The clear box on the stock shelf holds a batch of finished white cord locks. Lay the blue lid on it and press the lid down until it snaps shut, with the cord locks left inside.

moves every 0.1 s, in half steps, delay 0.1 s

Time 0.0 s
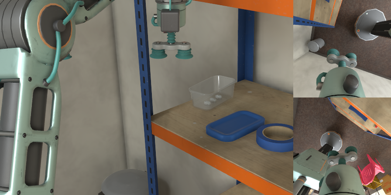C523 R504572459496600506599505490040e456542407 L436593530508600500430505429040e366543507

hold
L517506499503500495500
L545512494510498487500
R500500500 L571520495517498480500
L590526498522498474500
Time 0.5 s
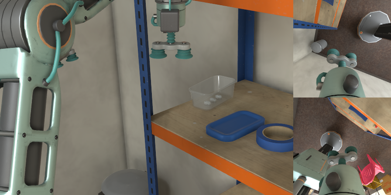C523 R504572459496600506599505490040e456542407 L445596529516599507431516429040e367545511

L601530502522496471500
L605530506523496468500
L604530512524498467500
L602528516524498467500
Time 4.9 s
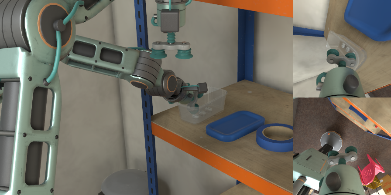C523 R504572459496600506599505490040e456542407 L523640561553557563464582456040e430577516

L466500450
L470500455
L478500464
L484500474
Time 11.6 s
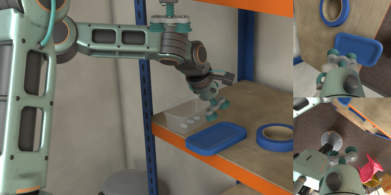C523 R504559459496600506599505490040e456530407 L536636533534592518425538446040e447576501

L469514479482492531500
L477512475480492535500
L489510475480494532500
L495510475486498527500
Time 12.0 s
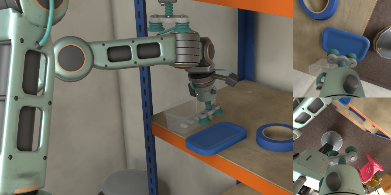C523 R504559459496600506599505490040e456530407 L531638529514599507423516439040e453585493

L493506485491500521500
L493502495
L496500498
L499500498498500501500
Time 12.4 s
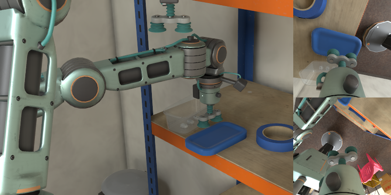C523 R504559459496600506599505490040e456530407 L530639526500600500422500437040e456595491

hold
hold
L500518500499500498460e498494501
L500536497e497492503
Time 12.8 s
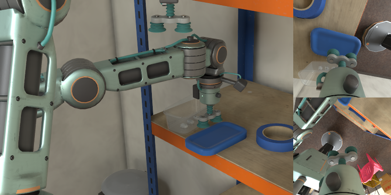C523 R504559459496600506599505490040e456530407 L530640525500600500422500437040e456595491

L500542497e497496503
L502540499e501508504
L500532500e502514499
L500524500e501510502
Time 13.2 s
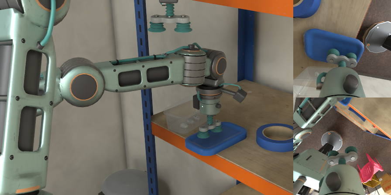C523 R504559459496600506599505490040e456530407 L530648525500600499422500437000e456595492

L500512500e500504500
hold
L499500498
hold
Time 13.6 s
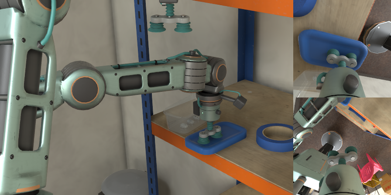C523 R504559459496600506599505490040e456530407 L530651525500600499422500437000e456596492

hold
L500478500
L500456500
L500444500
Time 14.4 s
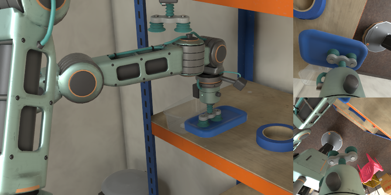C523 R504559459496600506599505490040e456530407 L530637525500600499422500437000e455592492

L475486539500496497500e480452522
L470498549499492496500e476454528
L469498550498490494500e476462531
L469500550498490494500e476470533
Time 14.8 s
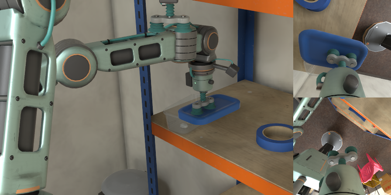C523 R504559459496600506599505490040e456530407 L525633534502600499425501434000e450581498

L469502550499490496500e474474535
L470502551499490496500
L470500549498490494500
L474500543499492496500
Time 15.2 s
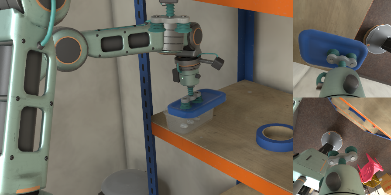C523 R504559459496600506599505490040e456530407 L519633543506600498429503429000e446578503

L479500534500494497500
L487500522
L495500510500498500500
hold
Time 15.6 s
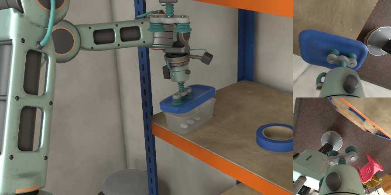C523 R504559459496600506599505490040e456530407 L514633551509600498433504426000e442575508

hold
hold
L498506501
L497512503502498499500
L498512501
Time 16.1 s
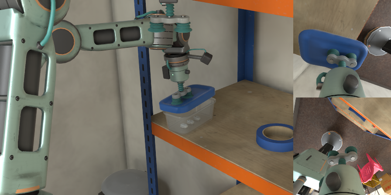C523 R504559459496600506599505490040e456530407 L514634551509600498433504426000e442575509

L500510500
L504506499
L510502499
L513500500
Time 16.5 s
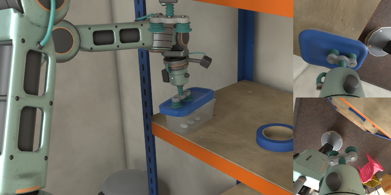C523 R504559459496600506599505490040e456530407 L514636551509600498434505425000e442576509

L511502501501500502500
L507502502501500504500
L507502502502500506500
L506504500504500507500
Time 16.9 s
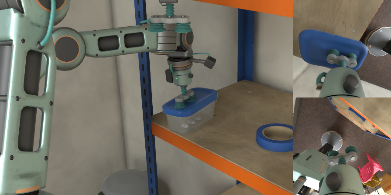C523 R504559459496600506599505490040e456530407 L516636551507600499434504425000e445580507

L506506500502500509500
L504508499502500509500
L502510499
L500506500501502502500
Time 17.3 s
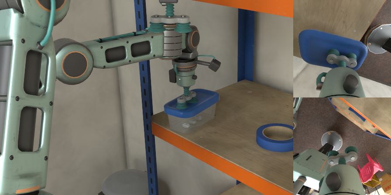C523 R504559459496600506599505490040e456530407 L517637551501600501434501425000e448587505

hold
L500500500500500500500
hold
hold
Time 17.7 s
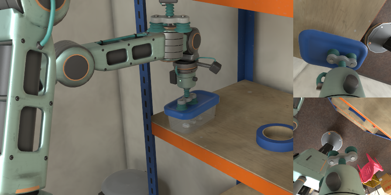C523 R504559459496600506599505490040e456530407 L517638551501600501433501426000e449588505

L500504500
L500510500
L500516500
L500522500
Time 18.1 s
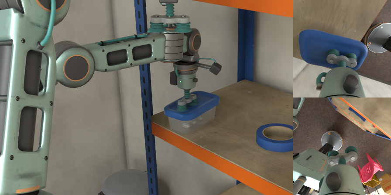C523 R504559459496600506599505490040e456530407 L517639551501600501433501425000e449588505

L500530500
L501534502
L501536502
L501532502
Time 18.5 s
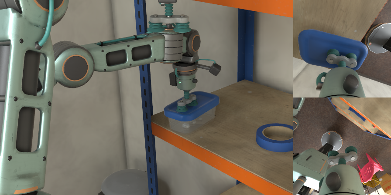C523 R504559458496600506599505490040e456530407 L517639551501600502433502425000e449589505

L501520502
L501504502
L501492502
L501484502
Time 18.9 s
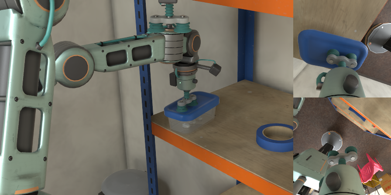C523 R504559459496600506599505490040e456530407 L517639551501600501433501425000e449588505

L500484500
hold
hold
hold
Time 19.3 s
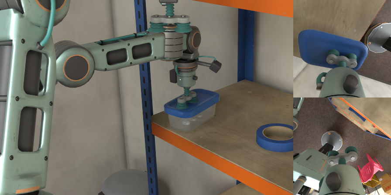C523 R504559459496600506599505490040e456530407 L517637551501600501433501426000e449588505

hold
hold
hold
L500508500
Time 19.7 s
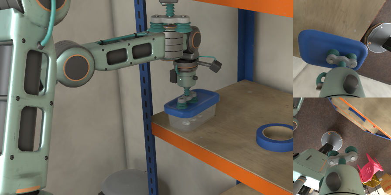C523 R504559459496600506599505490040e456530407 L517637551500600501433501425000e449588505

L500516500500500500530
L500514500
hold
hold
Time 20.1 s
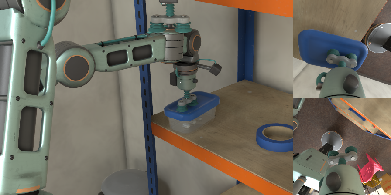C523 R504559459496600506599505490040e456530407 L517639551500600501433501425040e449588505

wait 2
L500500500
L500494500
L500488500
L500480500
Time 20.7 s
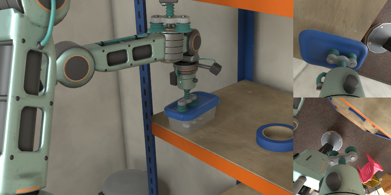C523 R504559459496600506599505490040e456530407 L517638551500600501433501426040e449588505

L497472500502500499500
L486470493505498490500
L473470486510498481500
L458474475513500476500
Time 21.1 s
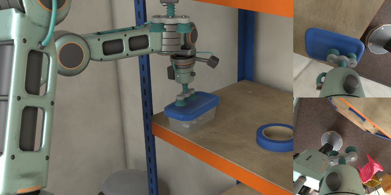C523 R504559459496600506599505490040e456530407 L515633550508600505435508425040e443574506

L445476465518502472500e384388561
L437480462520502468500
L437484462520502468500
L438488461517500467500
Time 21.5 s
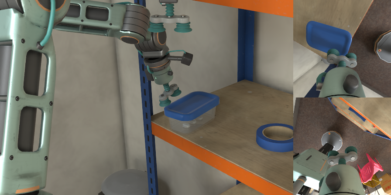C523 R504559459496600506599505490040e456530407 L502629543530594518439533428040e417554519

L438492461517500467500
L442496465517500470500
L451498470513500476500
L468500480508500485500
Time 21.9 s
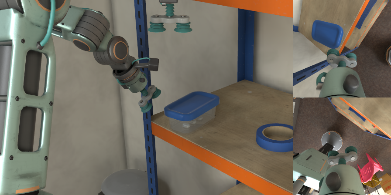C523 R504559459496600506599505490040e456530407 L491627536548583528448553433040e401549524

L487502490
hold
L501500502500500500500
L500500500
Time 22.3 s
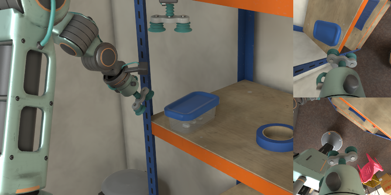C523 R504559459496600506599505490040e456530407 L488627534552580530450557435040e396548525

hold
hold
hold
hold
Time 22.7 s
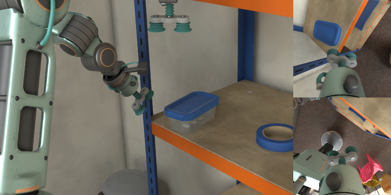C523 R504559459496600506599505490040e456530407 L488627534552580530450557435040e396548525

hold
hold
hold
hold
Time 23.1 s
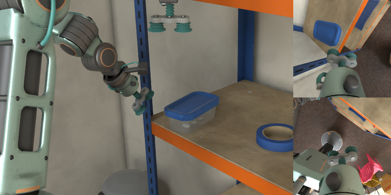C523 R504559459496600506599505490040e456530407 L488627534552580530450557435040e396548525

hold
hold
hold
hold
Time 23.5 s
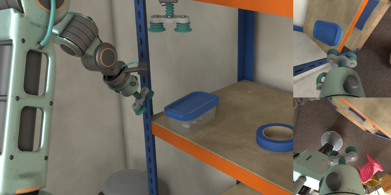C523 R504559459496600506599505490040e456530407 L488627534552580530450557435040e396548525

done
